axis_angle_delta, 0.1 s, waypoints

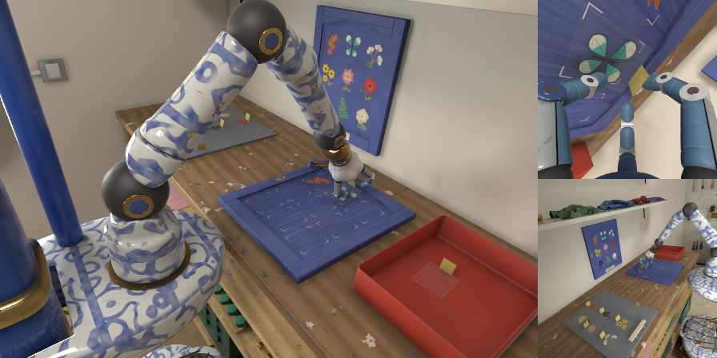R 650 -16 55, 60 6 -80, 79 7 61, 43, tips 0 -35 145, 25 14 145, -22 12 145. Base. Camera -57 -546 593, 51 68 -53, 81 -58 3

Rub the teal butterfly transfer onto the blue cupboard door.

position: -0.3 -0.4 0.1; rotation: -0.04 0.63 0.78 4.4; gripper: 0.0; thumb: 0.0 2.8 -1.1; index: -2.9 -1.7 -1.7; middle: 2.9 -1.6 -1.9
base: 0.0 0.0 0.0
